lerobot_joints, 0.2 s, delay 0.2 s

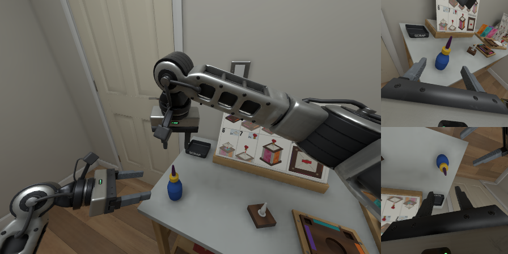R joints 97 -3 -73 82 -100 100 70, 431 110 236, 26 11 -96, -23 97 5, 50. L joints -11 19 26 136 -100 80 -35, 366 203 126, 59 -73 -36, -76 -65 7, 85. Torso joints 332. Base. Camera 130 15 455, 88 15 -46, 17 -99 0
{"right_j1.pos": 97.0, "right_j2.pos": -3.2, "right_j3.pos": -72.6, "right_j4.pos": 82.1, "right_j5.pos": -100.3, "right_j6.pos": 99.8, "right_j7.pos": 70.4, "right_grip.pos": 46, "left_j1.pos": -11.1, "left_j2.pos": 18.9, "left_j3.pos": 26.2, "left_j4.pos": 136.1, "left_j5.pos": -99.9, "left_j6.pos": 80.0, "left_j7.pos": -35.1, "left_grip.pos": 77, "t1.pos": 331.9, "forward.pos": 0.0, "left.pos": 0.0, "turn_left.pos": 0.0}

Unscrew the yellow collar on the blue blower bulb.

{"right_j1.pos": 97.1, "right_j2.pos": -10.0, "right_j3.pos": -79.7, "right_j4.pos": 66.1, "right_j5.pos": -88.3, "right_j6.pos": 100.2, "right_j7.pos": 69.4, "right_grip.pos": 46, "left_j1.pos": -14.7, "left_j2.pos": 14.2, "left_j3.pos": 19.3, "left_j4.pos": 135.1, "left_j5.pos": -108.9, "left_j6.pos": 74.5, "left_j7.pos": -42.9, "left_grip.pos": 77, "t1.pos": 333.4, "forward.pos": -0.1, "left.pos": 0.0, "turn_left.pos": 0.0}
